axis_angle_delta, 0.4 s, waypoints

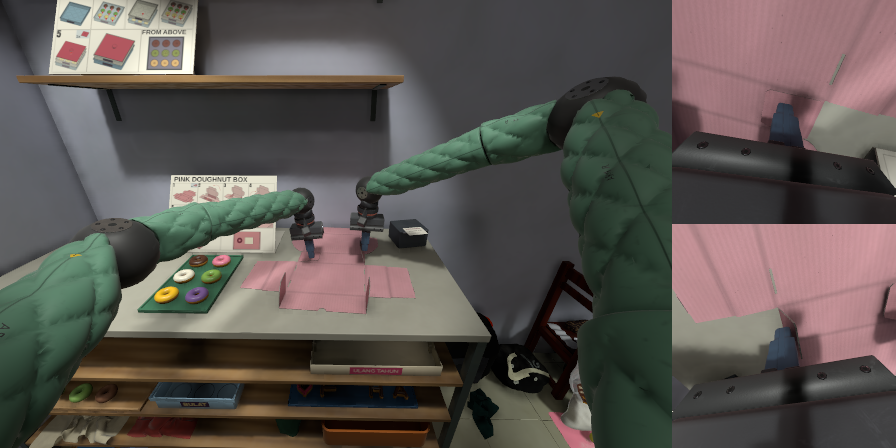R 815 -430 63, 1 2 -100, 46 89 2, 0. L 906 -260 20, -6 -11 -99, 45 88 -13, 0. Base. Camera 148 -40 507, 84 -35 -42, -39 -92 0

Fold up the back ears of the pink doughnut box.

right position: 1.9 3.6 -3.5; rotation: 0.88 -0.47 0.00 5.3; gripper: 0.0
left position: -0.2 -0.2 -0.7; rotation: 0.18 0.22 -0.96 0.1
base: 0.0 0.0 0.0
